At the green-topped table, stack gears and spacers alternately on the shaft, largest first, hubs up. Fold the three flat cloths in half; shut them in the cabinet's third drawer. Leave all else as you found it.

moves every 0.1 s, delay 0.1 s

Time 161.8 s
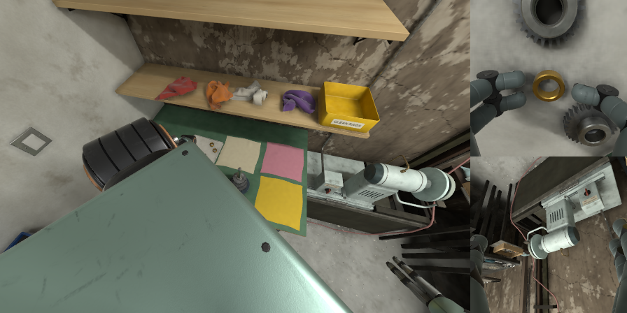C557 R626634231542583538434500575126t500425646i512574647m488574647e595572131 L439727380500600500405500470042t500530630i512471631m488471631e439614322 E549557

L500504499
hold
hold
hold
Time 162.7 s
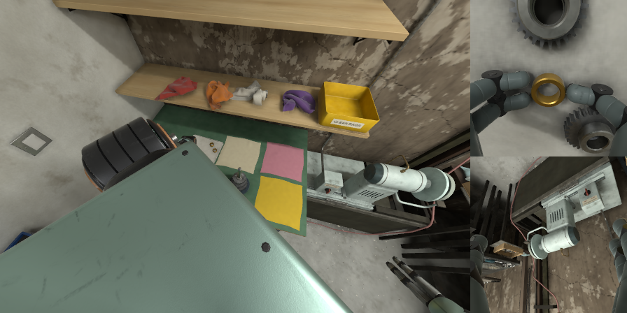C557 R626634231542583538434500575126t500425646i512574647m488574647e595572131 L439729380500600501405500470032t500525629i512476630m488476630e442614324 E549557

Lt500498500i500504500
Lt500498500i500504500m500504500
Lt500497501i500504501m500500501
Lt500501500i500499500
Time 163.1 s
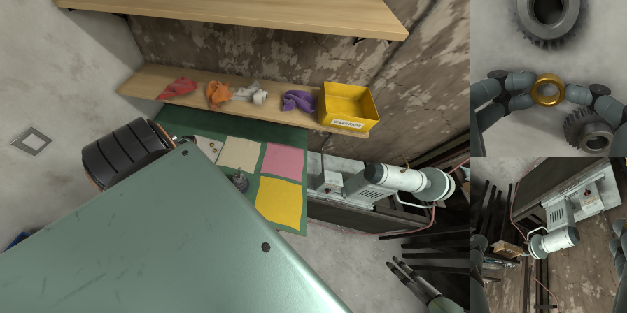C557 R626634231542583538434500575126t500425646i512574647m488574647e595572131 L439729380500600501405500470026t500523629i512480630m488480630e442614324 E549557

Lt500499500i500500499m500501500
Lt500497499i500502499m500503499
Lt500496498i500504499m500504499
Lt500496498
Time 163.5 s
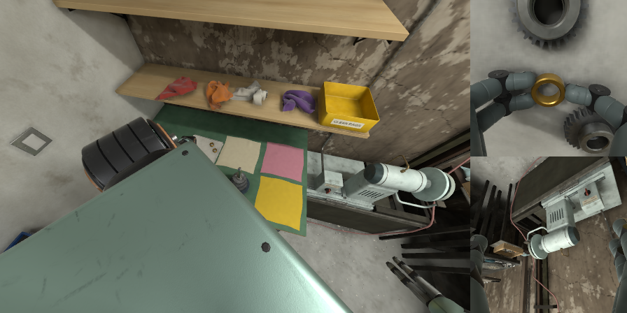C557 R626634231542583538434500575126t500425646i512574647m488574647e595572131 L439729380500600501405500470025t500523629i512480630m488480630e442614324 E549557

L499500499t500495498i500504499m500505499
hold
hold
L499496499
L499491499
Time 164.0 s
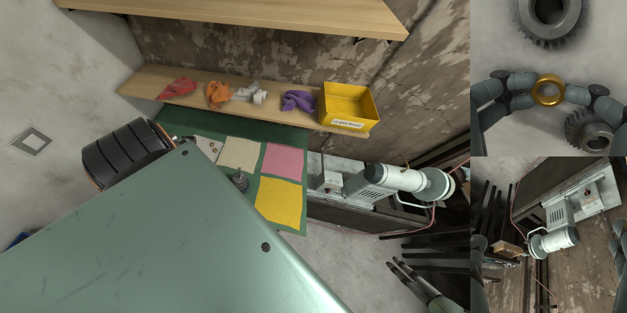C557 R626634231542583538434500575126t500425646i512574647m488574647e595572131 L439729380500600501405500470024t500522629i512481630m488481630e442614324 E549557

L499486499
L499482499
L499480499500502500500
L501479498500506500500
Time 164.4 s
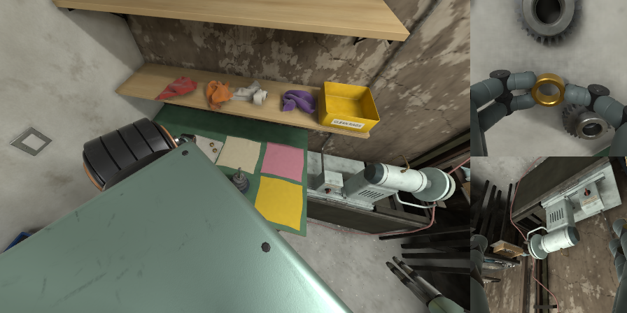C557 R626634231542583538434500575126t500425646i512574647m488574647e595572131 L439724380500600501405500470024t500522629i512481630m488481631e434613320 E549557

L507480495500511500500
L512481492499515500500
L517483488499517499500
L521483486500518499500
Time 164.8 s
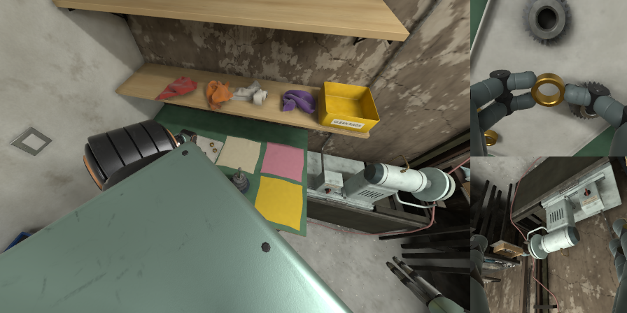C557 R626634231542583538434500575126t500425646i512574647m488574647e595572131 L442715378499600500401499485024t500522629i512481630m488481631e424608317 E549557

L523484484500518500500
L522484485499517500500
L520483486499518500500
L518483488500518500500
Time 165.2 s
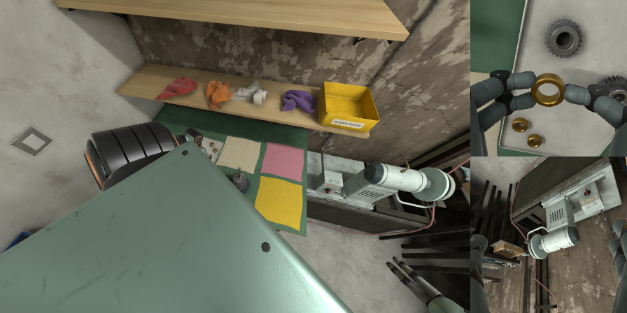C557 R626634231542583538434500575126t500425646i512574647m488574647e595572131 L452708372500600500401500512024t500522629i512481630m488481631e419605315 E549557

L516483488500518500500
L515483489500518499500
L514483489499518499500
L514483489499518500500
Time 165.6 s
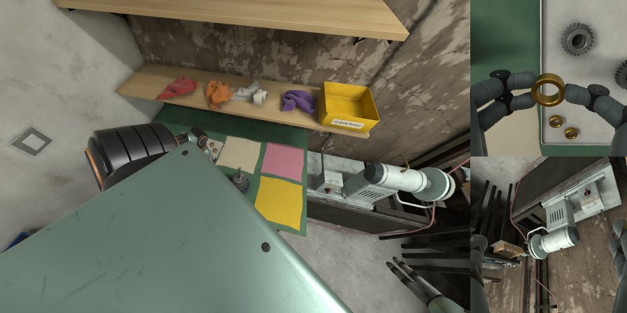C557 R626634231542583538434500575126t500425646i512574647m488574647e595572131 L460701367500600500408500539024t500522629i512481630m488481631e415602315 E549557

L514482489500518500500
L514482489500518500500t500496499m500505497
L513483489500517500500
L515483490500518499500
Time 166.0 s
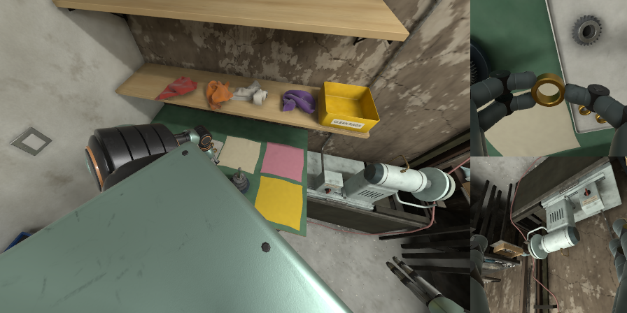C557 R626634231542583538434500575126t500425646i512574647m488574647e595572131 L466693362499600500422500563024t500522629i512481630m488481631e413599316 E549557

L515483489499518500500
L515483489499518500500
L515483490500517500500
L516483489500518500500
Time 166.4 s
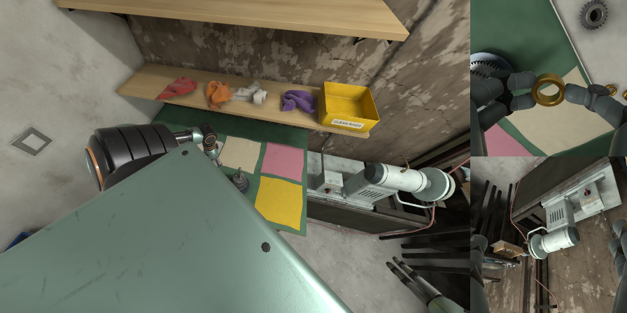C557 R626634231542583538434500575126t500425646i512574647m488574647e595572131 L473686358500600500442500582024t500522629i512481630m488481630e412597317 E549557

L517484489500518500500
L518484489500518500500
L518483488500518500500
L519482487500518500500
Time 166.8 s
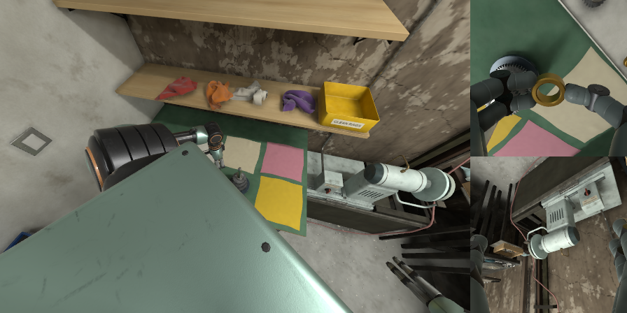C557 R626634231542583538434500575126t500425646i512574647m488574647e595572131 L481679353499600500467500594024t500522629i512481630m488481630e414599317 E549557

L521482487500518499500
L523484488500517499500
L524488488500516500500
L525493489500514500500
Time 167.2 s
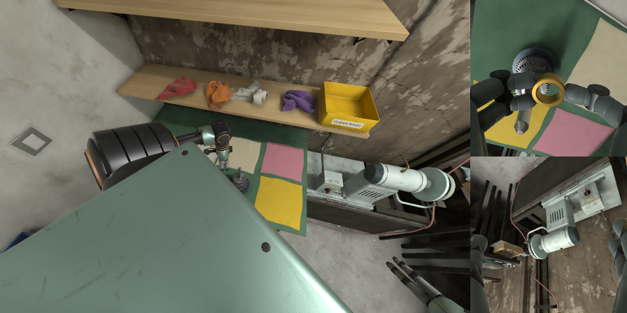C557 R626634231542583538434500575126t500425646i512574647m488574647e595572131 L490672348500600500493500600024t500522629i512481630m488481630e419606314 E549557

L524497491499508500500
L522499492
L521500492
L517501493
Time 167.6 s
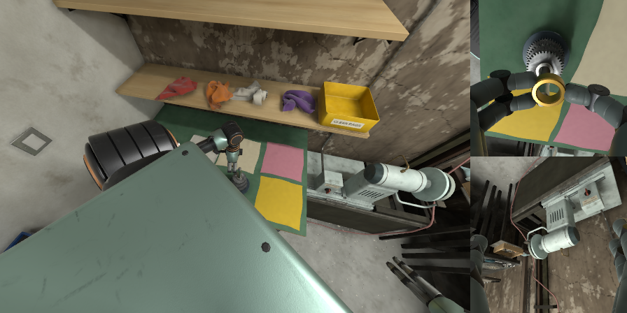C557 R626634231542583538434500575126t500425646i512574647m488574647e595572131 L501670344500600499507501600024t500522629i512481630m488481630e432620305 E549557

L513501495
L508501497
L503501498
L500500499
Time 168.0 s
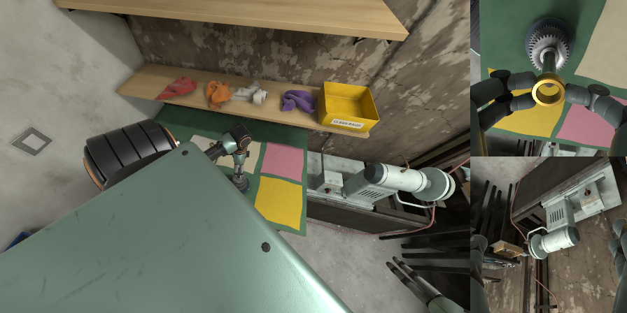C557 R626634231542583538434500575126t500425646i512574647m488574647e595572131 L507671342500600499507501600024t500522629i512481630m488481630e441625300 E549557

L499499500
hold
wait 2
L499503500
L499507500499500500500
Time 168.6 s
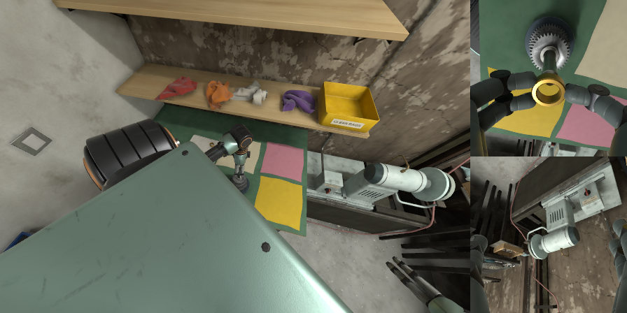C557 R626634231542583538434500575126t500425646i512574647m488574647e595572131 L508671342500600499507501600024t500522629i512481630m488481630e442626299 E549557

L499509500
L499508500
L499508500
L499509500500500499500
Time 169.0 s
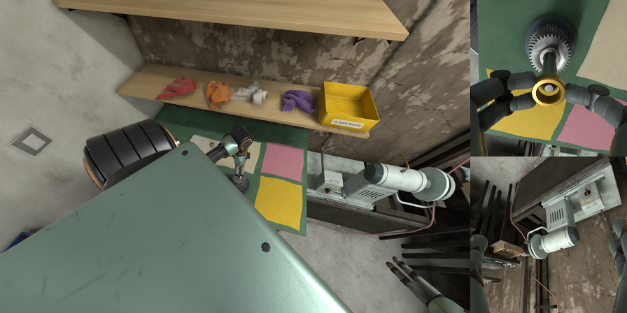C557 R626634231542583538434500575126t500425646i512574647m488574647e595572131 L508675342500600498507502600024t500522629i512481630m488481630e443626298 E549557

L499512500
L499515499
L499516499
L499516500
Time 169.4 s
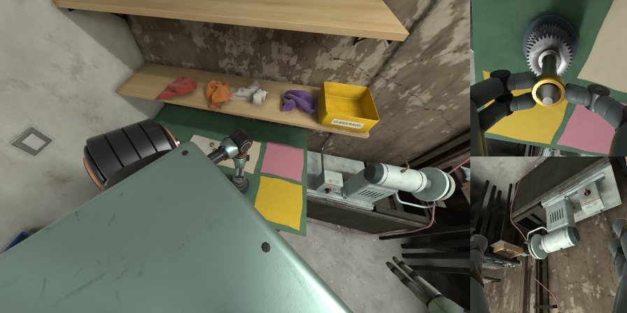C557 R626634231542583538434500575126t500425646i512574647m488574647e595572131 L508680342501600498507502600024t500522629i512481630m488481630e444627296 E549557

L499516500
L499516499
L499516499
L498515499
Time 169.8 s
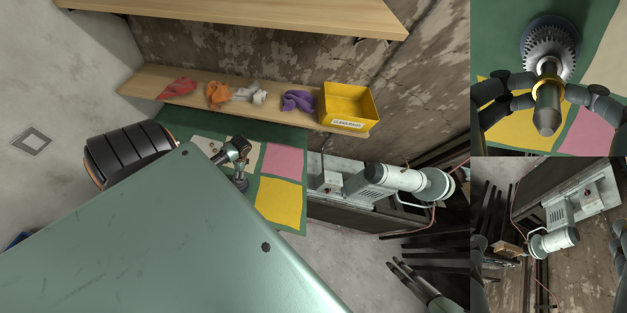C557 R626634231542583538434500575126t500425646i512574647m488574647e595572131 L508688342501600498507502600024t500522629i512481630m488481630e445628294 E549557

L499508500
hold
hold
hold
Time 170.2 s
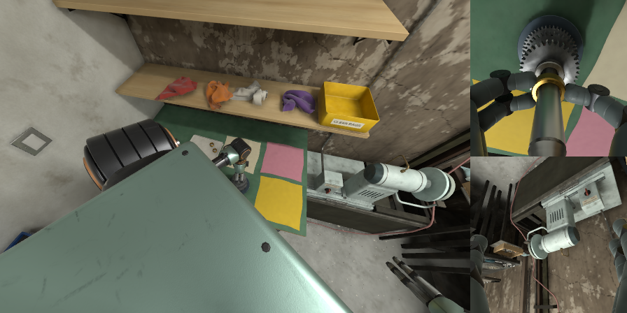C557 R626634231542583538434500575126t500425646i512574647m488574647e595572131 L508692342501600498507502600024t500522629i512481630m488481630e446628293 E549557

Lt500498499i500502499m500503498
Lt500500501i500501500m500501500
Lt500502500i500498500m500498500
Lt500503500i500497500m500497500
Lt500504500i500495500m500496500
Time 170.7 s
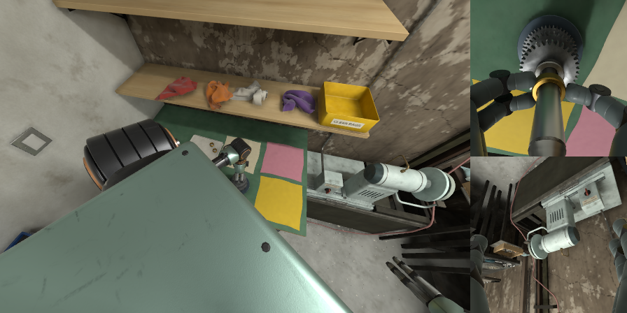C557 R626634231542583538434500575126t500425646i512574647m488574647e595572131 L508692342501600498507502600027t500524630i512480630m488480631e446628293 E549557

Lt500507500i500491500m500491500
Lt500507500i500491500m500490500
Li500493500
Lt500502500m500496500
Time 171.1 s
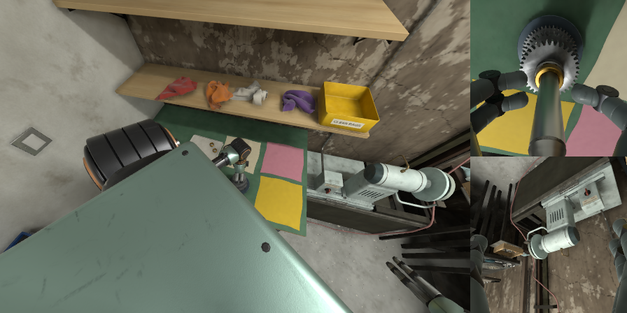C557 R626634231542583538434500575126t500425646i512574647m488574647e595572131 L508692342501600498507502600042t500531630i512472630m488472631e446628293 E549557

hold
hold
hold
L484499502
L469497503501500500500
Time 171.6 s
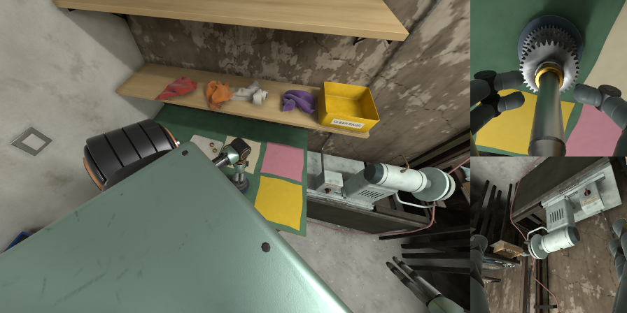C557 R626634231542583538434500575126t500425646i512574647m488574647e595572131 L507692342501600498507502600046t500532630i512469630m488469631e446628293 E549557

L463496504
L463498505501500500500
L464501512501497500500
L465504519500493500500
